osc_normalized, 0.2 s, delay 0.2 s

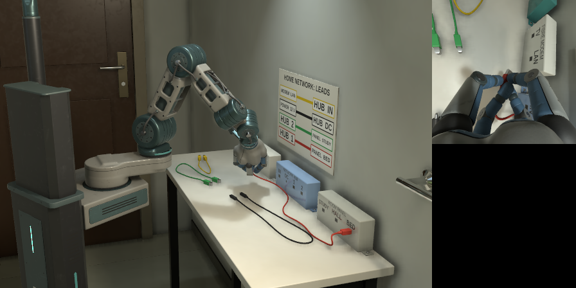R 475 -277 67, 54 33 -77, 51 -86 0, 10, tips 0 -15 157, 22 0 158, 0 14 162, 12 0 137. Base. Camera -942 -1349 666, 72 63 -28, 66 -75 0

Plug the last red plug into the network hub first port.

[-0.042, -0.075, 0.001, 0.011, -0.026, -0.218, 1.00, 0.000, 0.000, 0.000, 0.000, 0.000, 0.000, 0.000, 0.000, 0.000, 0.000, 0.000, 0.000, 0.000, 0.000, 0.000]
